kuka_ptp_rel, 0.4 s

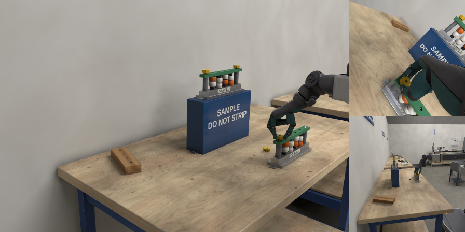R joints 16 87 72 29 -64 -55, 665 -79 120, -1 0 -100, 85 52 -1, 20, tips 14 30 121, 24 63 123, 6 66 122, -8 29 72, -16 30 63. Torso joints 697. Base. Camera -78 921 526, 79 -55 -27, -58 -82 0

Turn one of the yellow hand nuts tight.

PTP_REL {A1 -8.63, A2 -0.19, A3 -33.7, A4 -36.26, A5 10.68, A6 65.16}
GRIP(5.1)
SET_thumb({thumb_x 0.4, thumb_y -0.6, thumb_z 0.5})
SET_index({index_x -0.4, index_y -1.1, index_z 0.0})
SET_middle({middle_x 0.3, middle_y -0.7, middle_z -0.9})
SET_ring({ring_x 0.2, ring_y -1.2, ring_z -4.0})
SET_little({little_x 0.5, little_y 0.3, little_z -1.7})
